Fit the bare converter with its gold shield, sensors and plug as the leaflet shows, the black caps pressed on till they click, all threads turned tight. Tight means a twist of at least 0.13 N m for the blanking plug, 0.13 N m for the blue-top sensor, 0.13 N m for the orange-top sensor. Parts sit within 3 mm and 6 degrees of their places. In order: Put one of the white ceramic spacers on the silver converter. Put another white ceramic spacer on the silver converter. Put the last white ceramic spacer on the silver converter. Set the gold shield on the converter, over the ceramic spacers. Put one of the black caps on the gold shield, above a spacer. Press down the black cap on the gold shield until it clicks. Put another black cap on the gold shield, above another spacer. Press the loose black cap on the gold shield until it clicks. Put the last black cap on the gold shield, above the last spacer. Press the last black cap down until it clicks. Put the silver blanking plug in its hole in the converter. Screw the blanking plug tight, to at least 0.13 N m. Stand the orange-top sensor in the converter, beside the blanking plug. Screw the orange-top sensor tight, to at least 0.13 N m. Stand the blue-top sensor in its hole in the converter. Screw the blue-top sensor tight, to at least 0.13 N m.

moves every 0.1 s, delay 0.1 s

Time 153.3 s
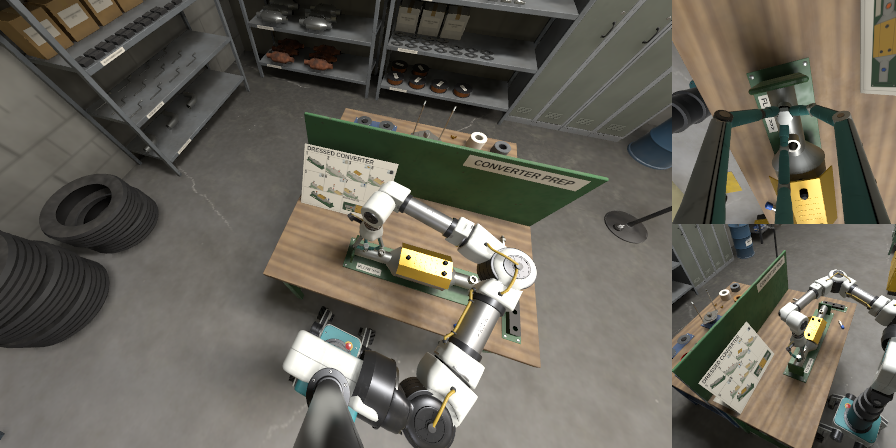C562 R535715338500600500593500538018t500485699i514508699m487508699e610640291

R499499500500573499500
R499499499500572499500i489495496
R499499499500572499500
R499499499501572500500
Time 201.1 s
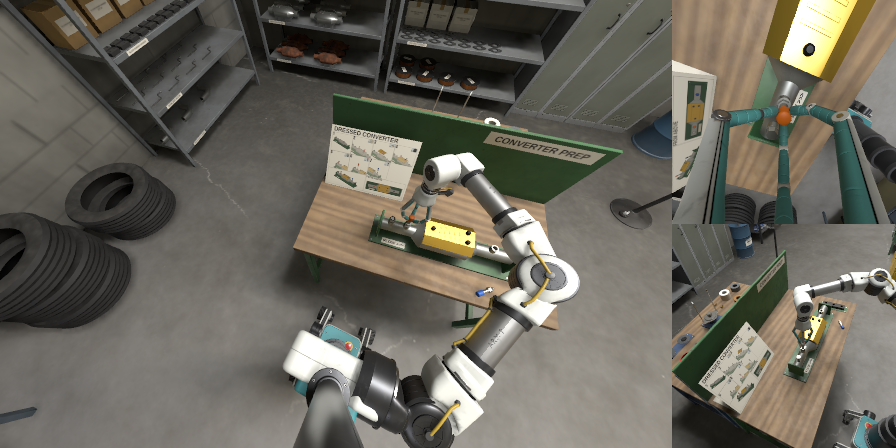C562 R582703364500600500446500416018t500484699i513508700m487507700e615624281

R499498499500574500500t500508498i487494496m512493496
R499498499500574500500t500507498i489495496m510493496e495490500
R499498499500574500500i488495496m511493496
R499498499500574499500t500506498i489495496
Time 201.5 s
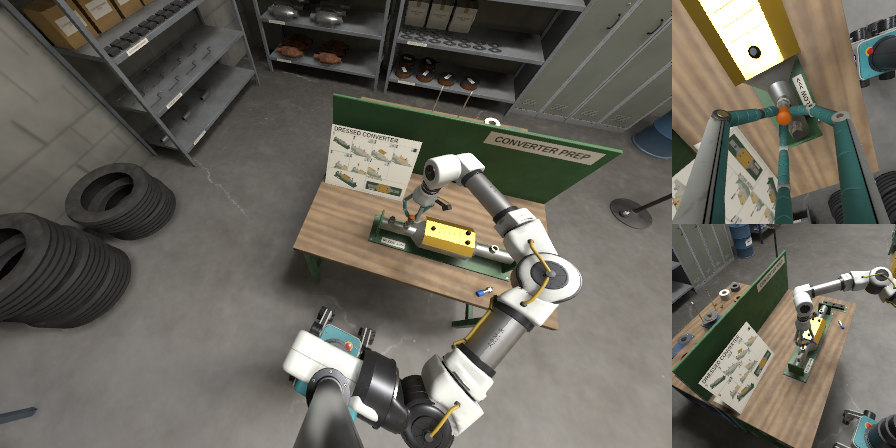C562 R582703364500600500401500483018t500484699i513508700m486507700e614621280

R499498499500574499500t500507498i488494496
R499498499500573499500t500506498i489494496
R499498499500574500500t500507498i487494495m512492495
R499498499501561500500i488494495m511493495
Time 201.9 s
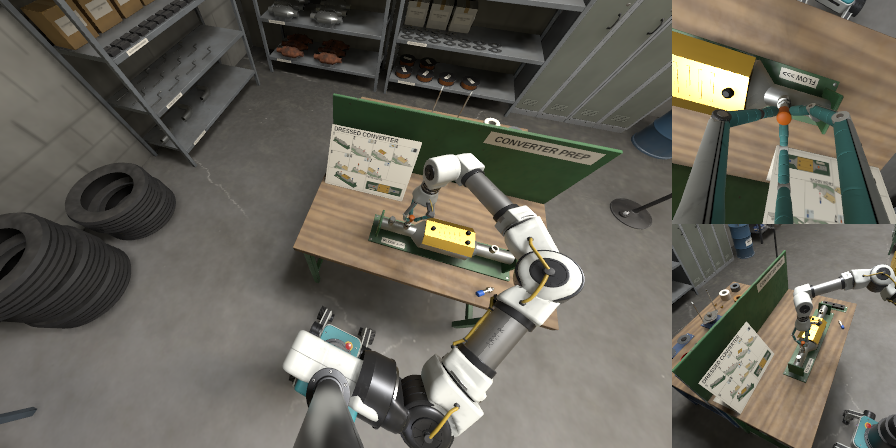C562 R582703364500600500421500561018t500484699i513508700m487507700e612618280

R499497499500539500500i487494495m512492495
R499497499500519500500e497496500
Rt500508498i486493495
Ri485493495m512491495
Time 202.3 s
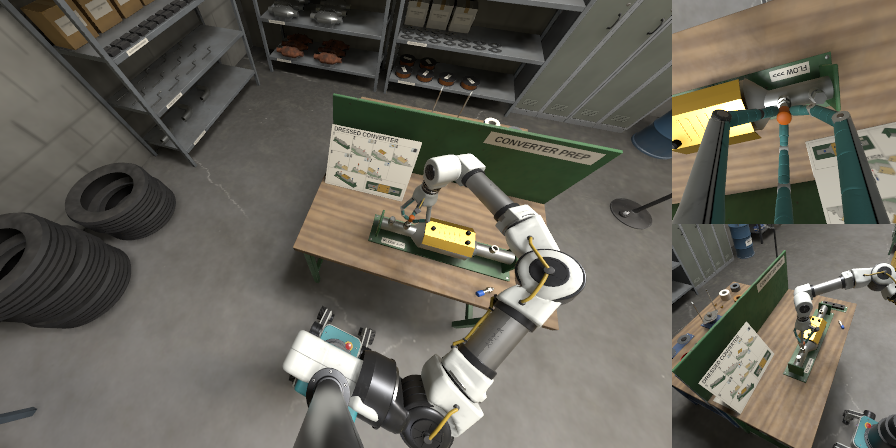C563 R583703364500600500455500589018t500485699i514508700m487507699e611615280

hold
R498498499500499500500t500506498i489495496m509493496
R498498499500492500500t500502499i496498499m503498499
R498499499500482500500t500499500i501500500m500501500
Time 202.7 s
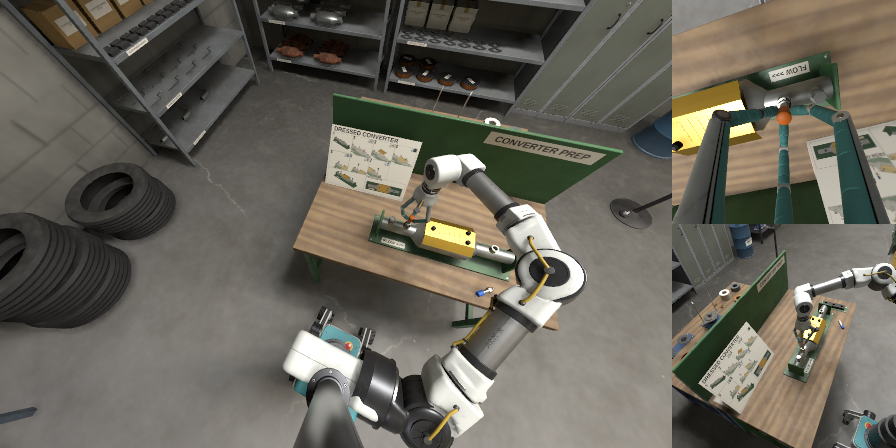C562 R582703364500600500455500589018t500484699i514508700m487507699e610614280

R499499499500464500500t500499500i501501500m499501500
R499499499500448500500t500498500i502501500m499501500
R499499499500436500500t500498500i502501500m499501500
R499500499500431500500t500495500i505502500m496503500
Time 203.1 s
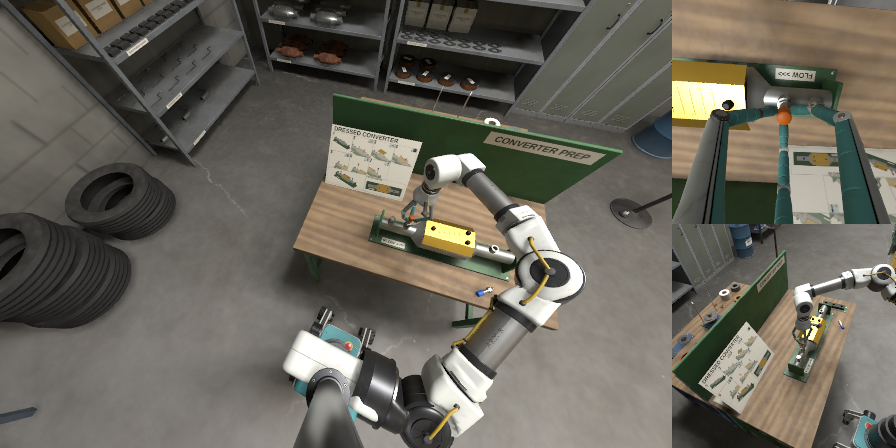C562 R582702364500600500423500563023t500482699i516510700m485509700e611616280

R499499499500429500500
R498499499500428499500e504512503
R498499500500428500500
R498499500500428500500i500500499
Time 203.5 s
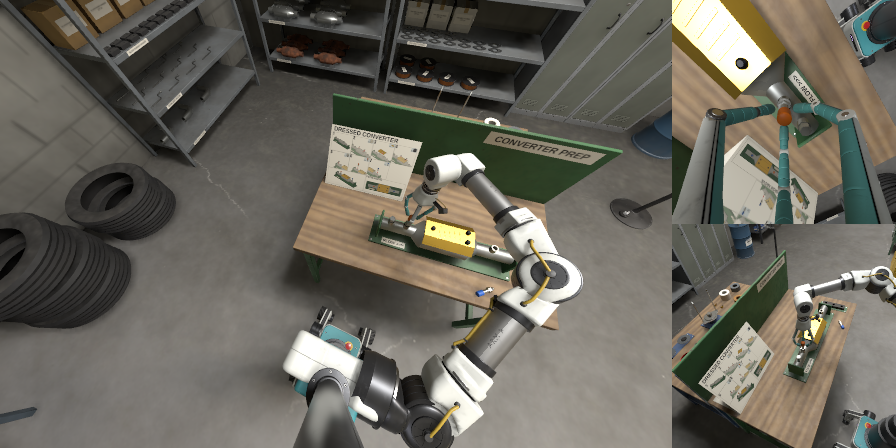C562 R582703364500600500401500489032t500478699i520511700m481511700e613621280

R499499499500428500500e504510501
R499499499500428500500m499500500
R499499499500428500500
R498499499500428500500
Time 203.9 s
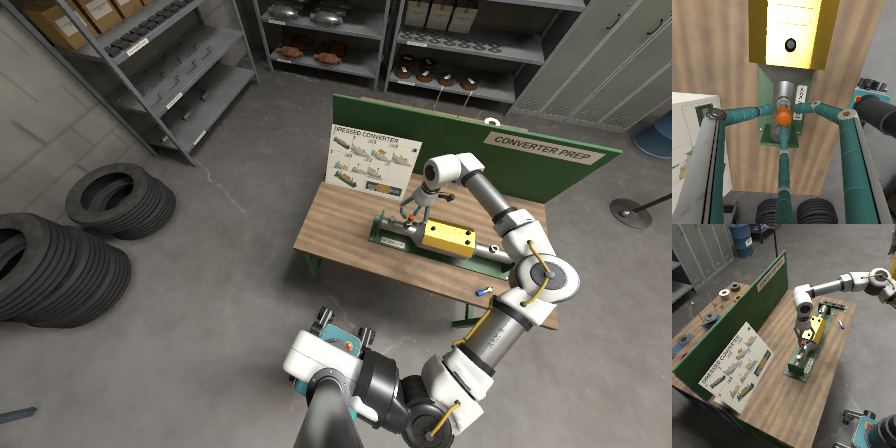C562 R582703364500600500440500420032t500478699i520511699m480511700e615624281

R499498500500428500500
R498499500500428500500e503508500
R498498499500429500500
R498499499500429500500
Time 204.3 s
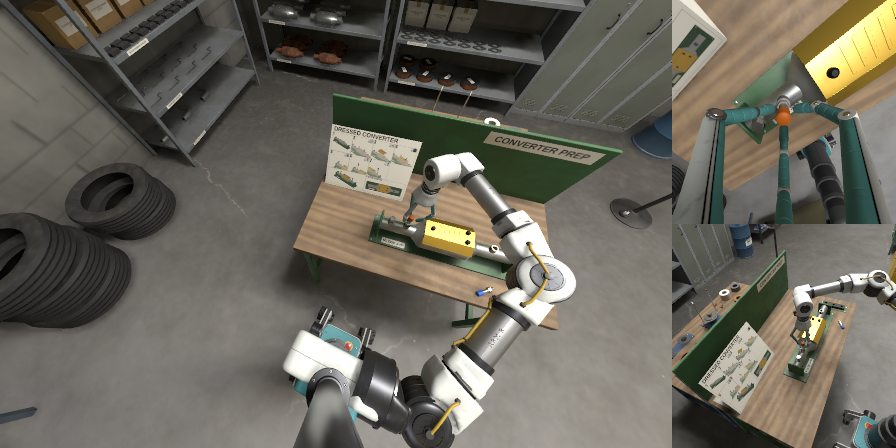C562 R582703364500600500517500401033t500478699i520511699m480511700e616627281

R498499499500428500500
R499499500500428500500
R499498500500428500500
R499498499500428500500e502508501
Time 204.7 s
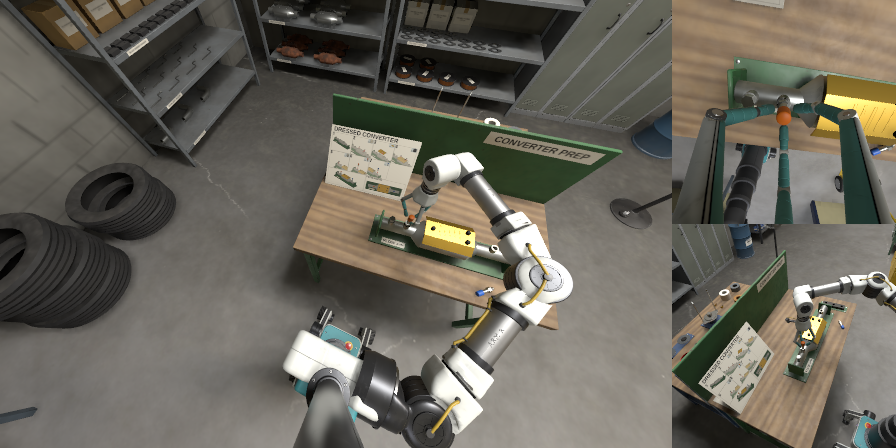C562 R582703364500600500583500444033t500478699i520511699m480511700e616629281

R499499499500428500500
R498499499500428500500
R498499499500428500500
R499499499500428500500e502507501
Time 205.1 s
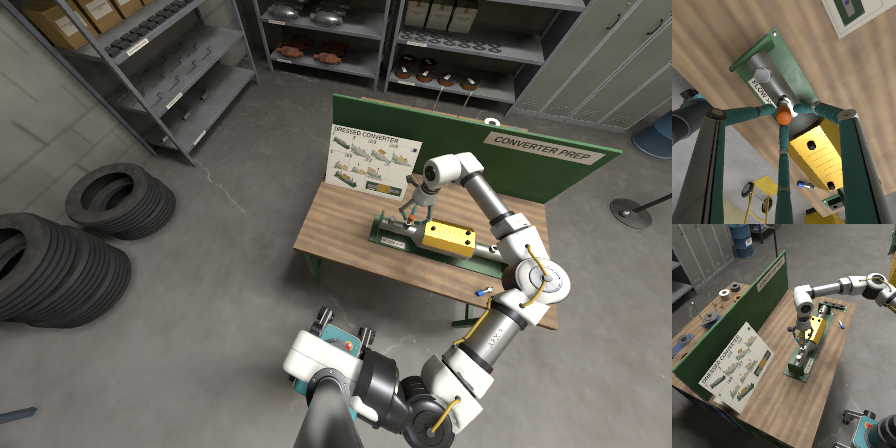C562 R582703364500600500598500522033t500478699i520511699m480511700e617632282

R499499500499428500500
R499499500500428500500t500502500i498499500m503498499
R498499500500428500500t500504500i496498500m505497499
R498499499500432500500m505498500e501506501
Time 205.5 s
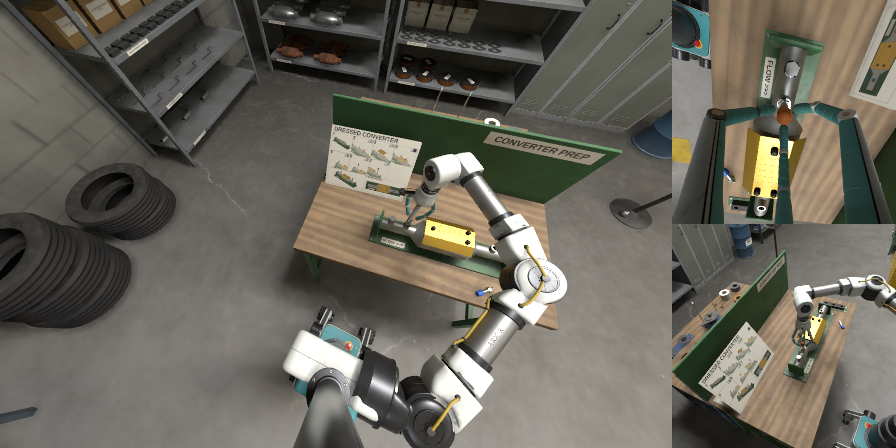C562 R582703364500600500551500586030t500479699i519511699m482510699e618634282

R499499499500451500500t500504500i496498500m504498500
R499498499500472500500t500504500i496498500m504498500
Rt500504500i496498500m504498500
Rt500499500i499499500m501500500
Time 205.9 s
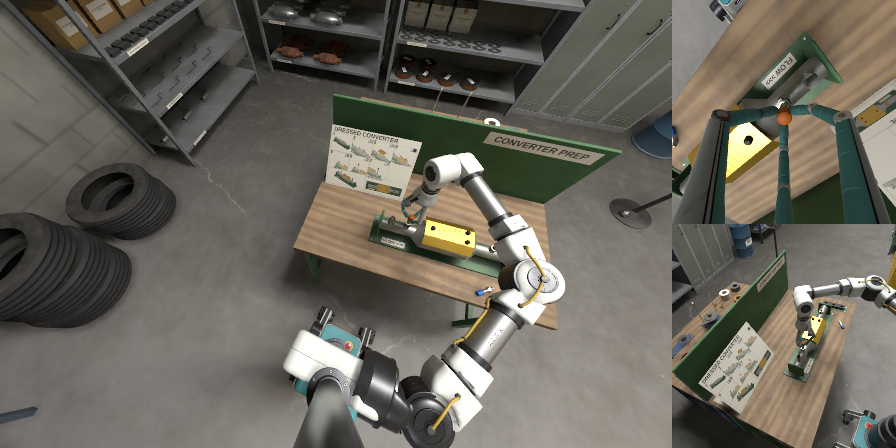C562 R583703364500600500502500600020t500484699i515509700m486508700e618635282

Rt500504499i494496498m506497498
Rt500508497i489493495m512494495
R498499499500513499500t500507498i490494496m510495496
R498499499500535499500
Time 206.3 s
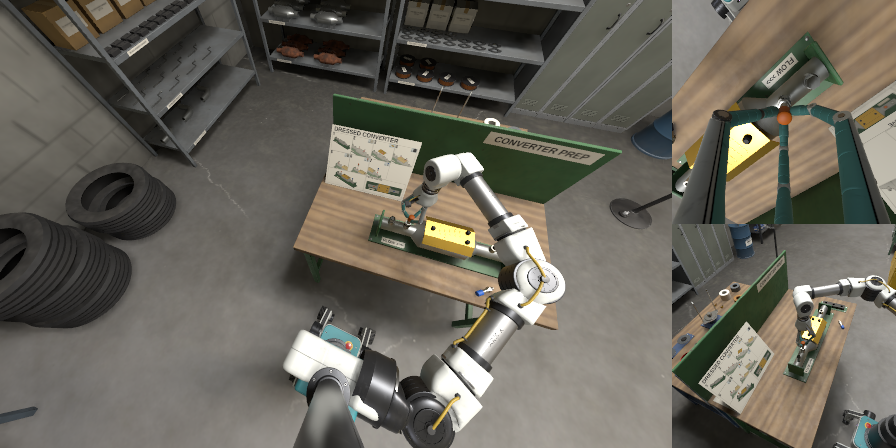C562 R583703364500600500500500600018t500485699i514509699m487507699e618635282

R498499500500555500500
R498499500500567500500e499495499
R498498500500572500500
R498498500500573500500
